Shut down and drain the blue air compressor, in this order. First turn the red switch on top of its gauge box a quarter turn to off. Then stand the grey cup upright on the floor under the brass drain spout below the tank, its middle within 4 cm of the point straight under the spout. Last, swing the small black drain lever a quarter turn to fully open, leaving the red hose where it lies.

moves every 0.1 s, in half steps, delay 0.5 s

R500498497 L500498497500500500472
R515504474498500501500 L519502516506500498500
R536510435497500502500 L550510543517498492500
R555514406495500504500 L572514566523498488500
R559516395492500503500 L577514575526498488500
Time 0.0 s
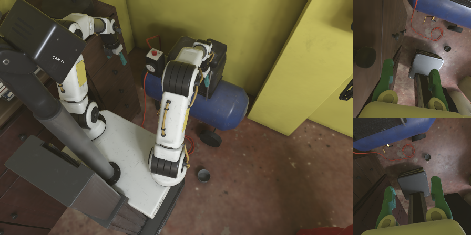C561 R524719421500600500589500454072e503629355 L428720451500600500589500454072e419623387

R559516395492500503500 L571512581526498488500
R557516397492500503500 L565512586526498488500
R558516394492500503500 L560512593528498487500
R559516393492500503500 L552510596526498488500
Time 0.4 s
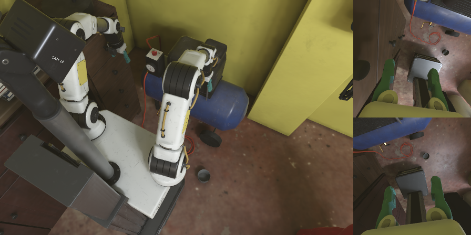C561 R529721413499600499589500454072e504628352 L434721457503600506589500454058e420624389

R561518394492500503500 L546508598526498488500
R561516394492500503500 L543508600525498486500
R559516395492500503500 L539506601523498488500
R559516393492500503500 L534506605524498489500
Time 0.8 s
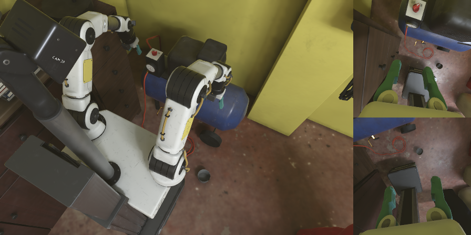C561 R542724390496600494589500454072e508624343 L449725476511596524590501456044e424632400

R559518393492500503500 L529504606523498490500
R559518395492500503500 L525504606523498490500
R545512421 L517502580518500491500
R523504458 L507500540511500494500
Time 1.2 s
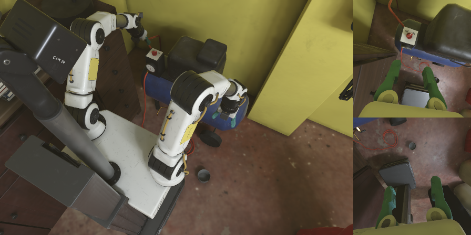C561 R552728372494599490589500454072e510623339 L457727493518591537590500457044e427639407

hold
hold
hold
hold
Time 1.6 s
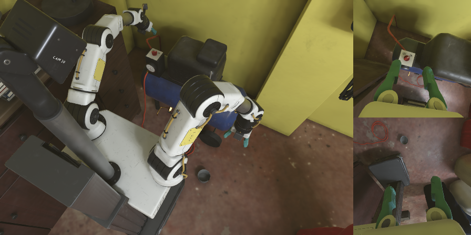C561 R563731352491599486589501454072e516624337 L463728514522584549591500458044e429654417

hold
hold
L499496498
hold
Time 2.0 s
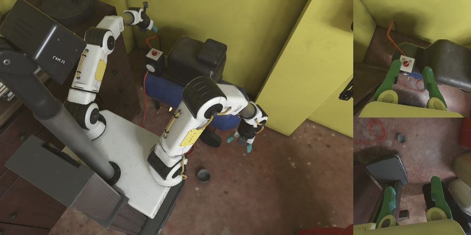C561 R565732349492599485589500454072e518624336 L463728516524583551591500458044e429658419

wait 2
R499504498 L499502498
R499512498e501516504 L499512498e501516502
R499526498e500530503 L499526498e501532502
R499540498e501544502 L499540498e501544502
R499550498e506548505 L499550498e501550502
R499552498e506548505 L499550498e501550502
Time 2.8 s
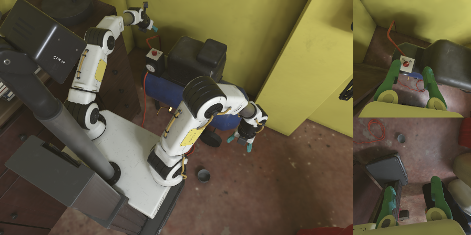C561 R565732349492599485589500454072e518624336 L463728517524582551591500458044e429658419

R499546498e504546505 L500546497e501548502
R499542498e501546502 L500542497e501546502
R499542498e501546502 L499542498e501548502
R499542498e501546502 L499542498e501548502
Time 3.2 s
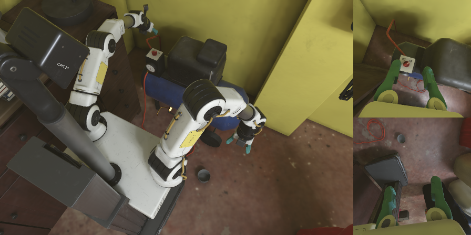C561 R565737349492599485589500454072e518629337 L463733517524582551591500458044e429663419

R500542500e501546502 L499542498e501548502
R500542500e501546502 L499542498e500548500
R499544498e501546502 L499542498e500548500
R499544498e501546502 L499542498e500548500
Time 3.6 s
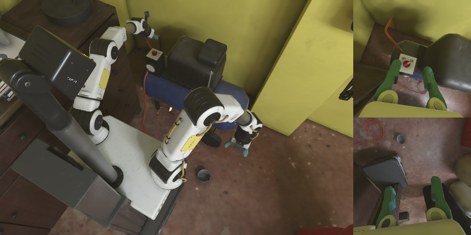C561 R565747349492599485589500454072e519638337 L463743516524582551591500458044e429672419

R499542498e501546502 L499542498e500548500
R499542498e500546500 L499542498e501548502
R499536498e498544497 L499538498e500544500
R499526498e495536496 L499524498e500536497
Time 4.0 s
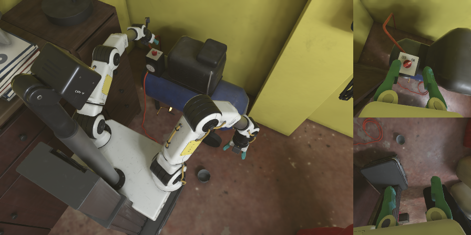C561 R565757349492599485589500454072e519650338 L463753517524582551591500458044e429684419

Re496520498 L499510498
hold
hold
R500500500
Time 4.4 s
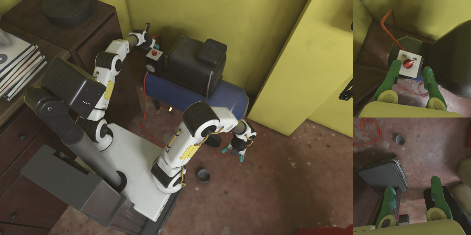C561 R565765349492599485589500454072e519656337 L463761517524582551591500458044e429691419

hold
hold
L501520504
L503542510
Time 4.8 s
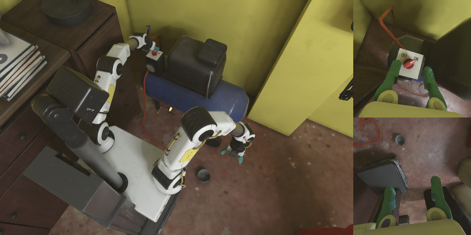C561 R565768349492599485589500454072e517661337 L463764517524582551591500458044e429695419

L504556515
L504554512
L507536502
L507516492
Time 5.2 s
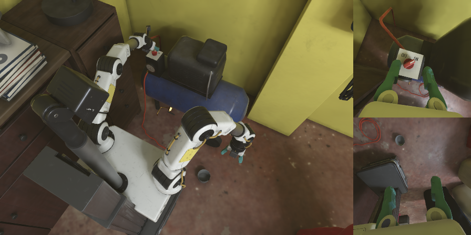C561 R565768349492599485589500454072e518661337 L463765517524582551591500458044e430696419

L505502484
L502500479
L502500476
L503498478
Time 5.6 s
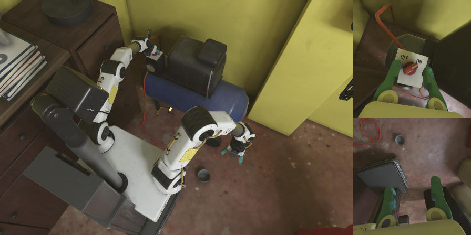C561 R565768349492599485589500454072e518661337 L464775519524583551591500458044e430704422

L506498478
L510498480
L514498485
L516498488
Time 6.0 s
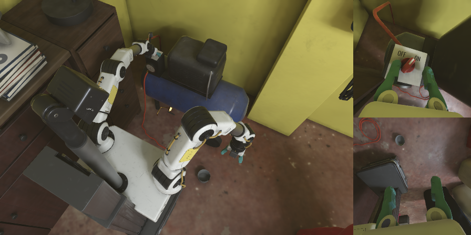C561 R565768349492599485589500454072e518661337 L465776516524582551591500458044e431702421

L512498493
L506498495
hold
hold
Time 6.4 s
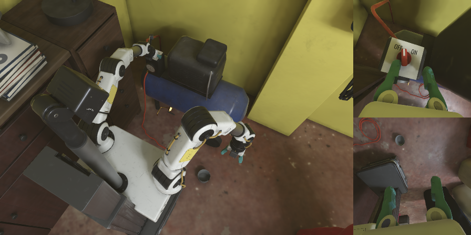C561 R565768349492599485589500454072e518661337 L467777513524582551591500458044e431698420

L494490495
L486480491
L480460483
L481446472
L478434457
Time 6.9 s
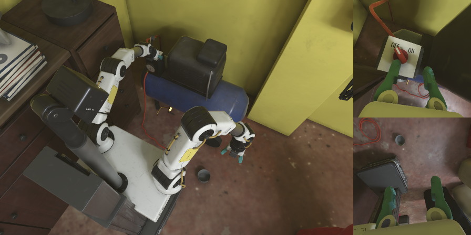C561 R565768349492599485589500454072e518661337 L468777512524582551591500458045e433697419

L475432444500500500492
L488452434500504500500
L513482430499510498500
L541520429497516500500
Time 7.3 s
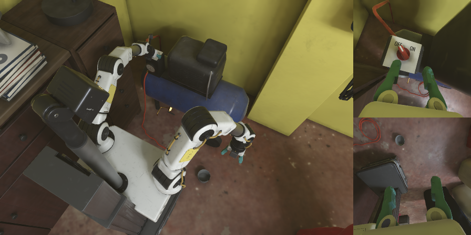C561 R565768349492599485589500454072e518661337 L465770509524582552591500458044e430690416

L562544426497520500500
L572558423499522498500
L574560422499522496500
L570558420499522496500
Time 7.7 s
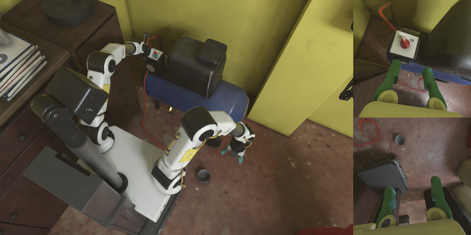C561 R565768349492599485589500454072e518661337 L463761498525582552590500456044e427678409

L568556421499522498500
L567558417499520498500
L567558417499520498500
L565556416499520496500
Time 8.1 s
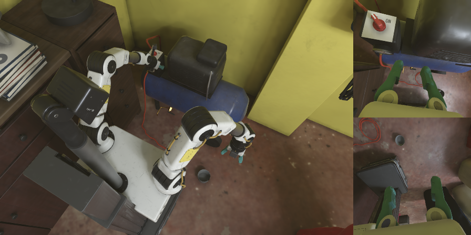C561 R565768349492599485589500454072e518661337 L475770484532582547583499444036e428676407

L563556415499520496500
L562556413500518497500
L563556410499520498500
L561556411499520498500
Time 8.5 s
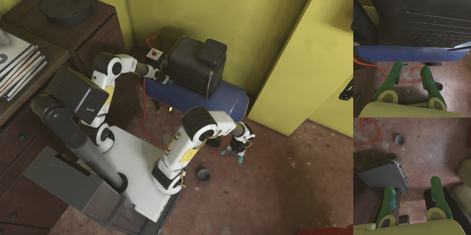C561 R565768349492599485589500454072e518661337 L489782468540582541574497433036e433679408

L558556411499520498500
L557554409500520497500
L556554408500520497500
L556554408499520496500
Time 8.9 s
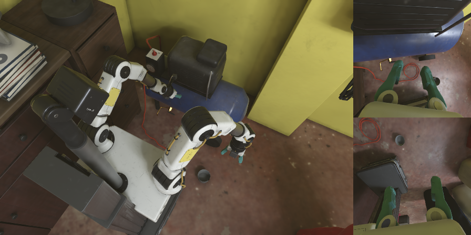C561 R565768349492599485589500454072e518661337 L502793451547581536565496424036e441684409

L553554407498520497500
L552552406500520497500
L551552404500522497500
L548554401500522497500
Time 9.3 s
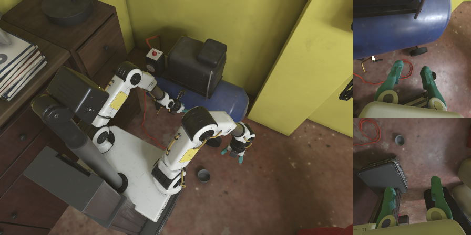C561 R565768349492599485589500454072e518661337 L514805433552581528554495416036e451692408

L547554402498522497500
L545552401498522497500
L541552402499524496500
L539552398500526497500
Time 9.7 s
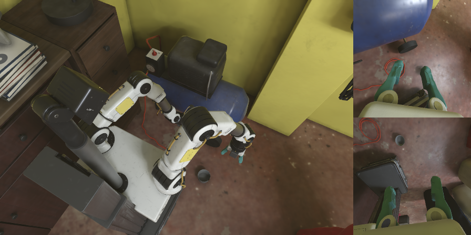C561 R565768349492599485589500454072e518661337 L524816415557580521541494409036e461702404

L532548403500524497500
L519530436500516497500
L507510472499508498500
L500498497499502498500
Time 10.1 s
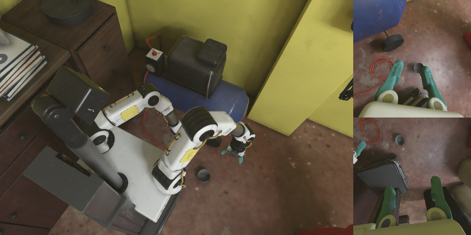C561 R565768349492599485589500454072e518661337 L534827395560579511527492404036e470713397

hold
hold
R499500498 L500500500
R497506500e503510500 L500506500e498510504
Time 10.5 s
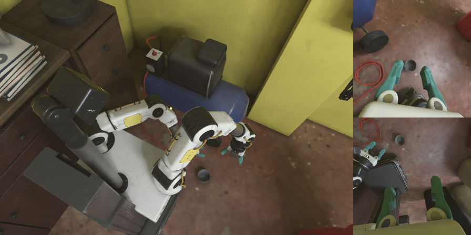C561 R565768349492599485589500454072e518661337 L539836379563578503513493401036e475724389

R497514500e502518499 L500514500e498518504
R497524500e500528500 L497524500e500526503
R499532498e500536500 L499532498e500534500
R499540498e501544502 L500540500e500544500
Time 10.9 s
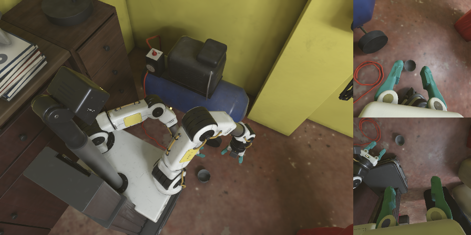C561 R565768349492599485589500454072e518661337 L539836379563578502513492401036e475725390

R499548498e505548504 L500548500e500550500
R498552501e508550507 L498552501e500556500
R498548501e505548504 L497548500e500550500
R499544498e503546500 L499546498e500548500
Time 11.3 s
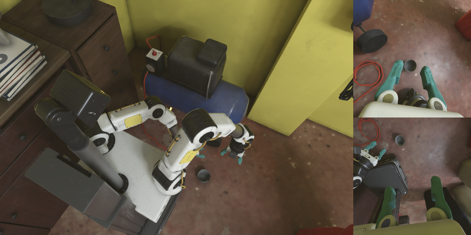C561 R565772349492599485589500454072e518664337 L539840379563578502513492401036e475728390

R499542498e503546500 L500544500e500546500
R497542500e500544500 L500542500e500544500
R498542501e500544500 L500540500e500542500
R499542498e501546502 L499542498e500544500
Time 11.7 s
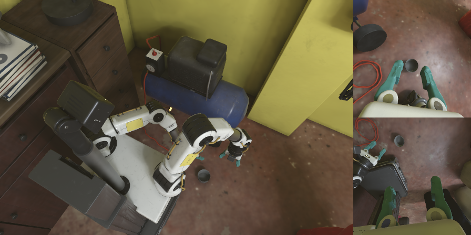C561 R565782349492599485589500454072e519673337 L539850379563578502513492401036e475738390

R499542498e501546502 L499542498e500544500
R497540500e500544500 L498540501e500542500
R497538500e500544500 L498540501e500542500
R500542500e501546502 L500544500e500546500
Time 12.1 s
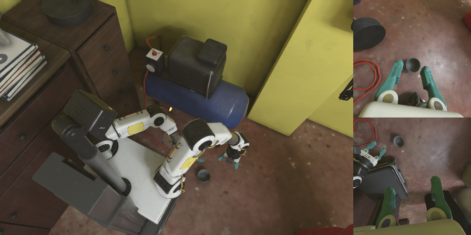C561 R565792349492599485589500454072e519684337 L540860379563578502513492401036e475749390

R500542500e501546502 L499544498e500546500
R499542498e500546500 L500540500e500542500
R497542500e502546499 L500542500e500544500
R497542500e502546499 L500542500e500544500
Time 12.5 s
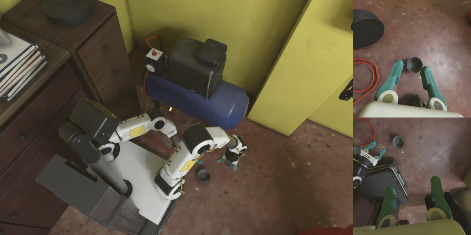C561 R565801349492599485589500454072e519693337 L539868379563578502513492401036e475758390

R500542500e501546502 L499544498e500546500
R499544498e501546502 L499544498e500546500
R499544498e502546503 L498544501e500546500
R497540500e500544500 L498540501e500542500
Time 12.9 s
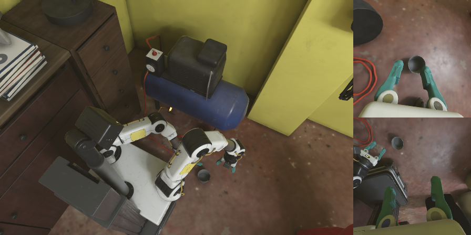C561 R565809349492599485589500454072e519699338 L540876379563578502513492401036e475764390

R498540501e500544500 L500540500e500542500
R498542501e503546500 L500542500e500544500
R500540500e503544500 L500540500e500542500
R499540498e500544500 L500540500e500542500
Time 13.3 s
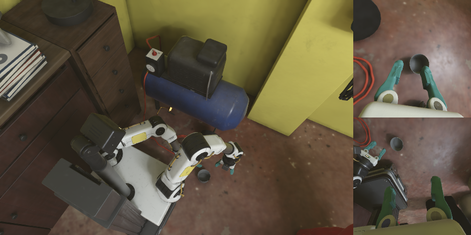C561 R565818349492599485589500454072e519709338 L539885379563578502513492401036e475774390

R499542498e500546500 L500542500e500544500
R499544498e501548502 L499546498e500548500
R500540500e500546500 L499542498e500544500
R498534501e498542497 L500534500e500536500
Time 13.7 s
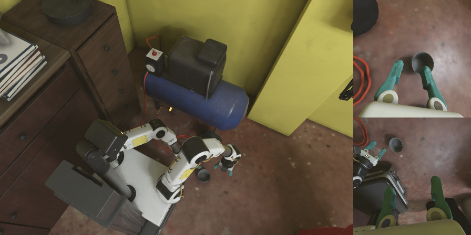C561 R565827349492599485589500454072e519717338 L539894379563578502513492401036e475782390

R498526501e496536495 L500524500e501526502
R499516498e498524497 L500516500
Re500512500
hold
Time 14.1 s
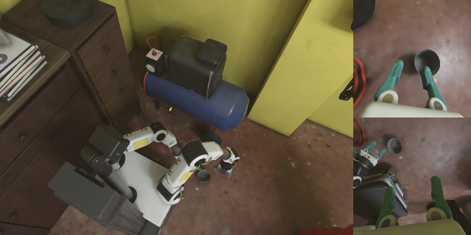C561 R565836349492599485589500454072e519728337 L539904379563578502513492401036e475793390

R498500501
hold
hold
hold
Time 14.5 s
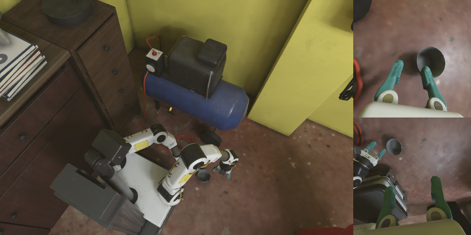C561 R565840349492599485589500454072e518733337 L539908379563578502513492401036e475797390

L509518486
L522538473
L529546476
L530540490
L532538499
L530536500
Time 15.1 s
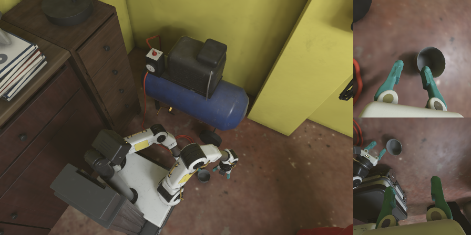C561 R565840349492599485589500454072e518733337 L540908379563578502513492401036e475797390

L520524500
hold
hold
L500498500500500500464
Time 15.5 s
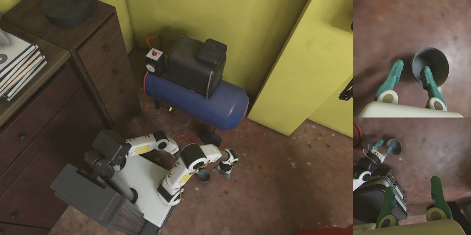C561 R565840349492599485589500454072e518733337 L545917376563578502513492401036e476806384

hold
hold
hold
hold
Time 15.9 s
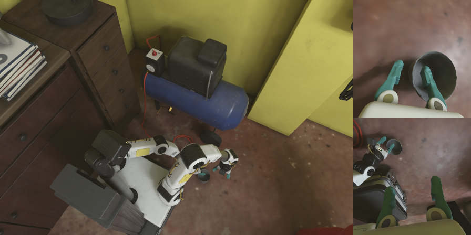C561 R565840349492599485589500454072e518733337 L549921376563578502513492401036e476814381

hold
hold
hold
L489478498
L477460500
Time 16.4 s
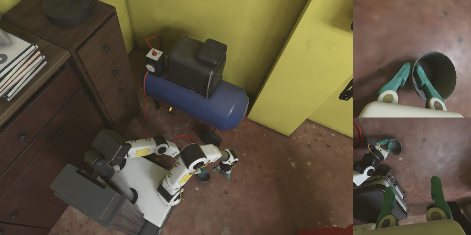C561 R565841349492599485589500454072e518733337 L549921376563578502513492401002e476814381

L470448500
L471450502
L482466499
L493486500
hold
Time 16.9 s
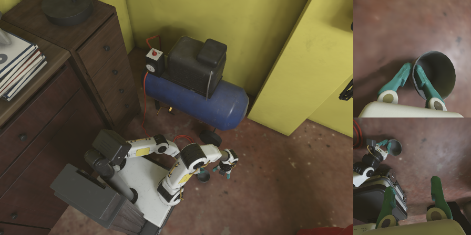C561 R565841349492599485589500454072e518733337 L547919375563578502513492401002e476812381

hold
hold
L473498538500488500500
L447498575500476500500
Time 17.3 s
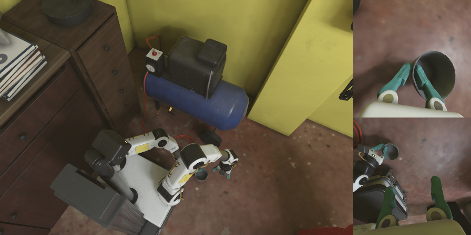C561 R565841349492599485589500454072e518733337 L543911375563578502513492401002e477801386

L432498599500470500500
L429498599500468500500
L427498600500466500500
L428498597500468500500
L425500597500468500500
L424500595502468499500
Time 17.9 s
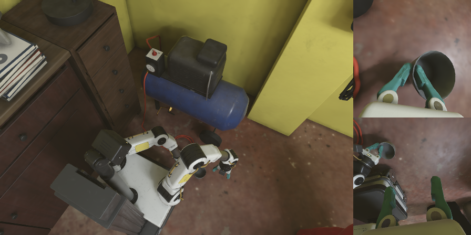C561 R565841349492599485589500454072e518733337 L538911382562578507521492402002e475799390

L424498592502468499500
L423498593500466500500
L420498590500466500500e451496542
L417498590500468500500
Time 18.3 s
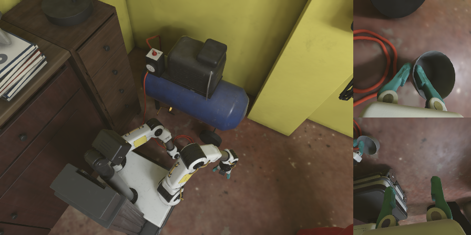C561 R565841349492599485589500454072e518733337 L522911404559578522544492410002e466796403

L416498588500468500500
L415498587500468500500
L415498584500468500500
L411498582500468500500
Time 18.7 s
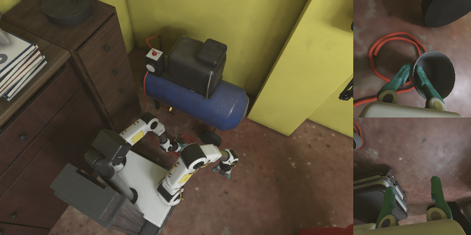C561 R565841349492599485589500454072e518733337 L509911421554578533560492421002e460795409

L409498581500468500500
L407498580501468502500
L408498577503468500500
L407498575502470499500
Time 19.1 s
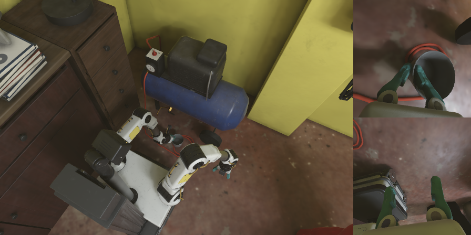C561 R565841349492599485589500454072e518733337 L490911441544578545578492438002e447794418

L407502570500470500500
L414508562500474500500
L443528541500482500500
L470546520500490500500
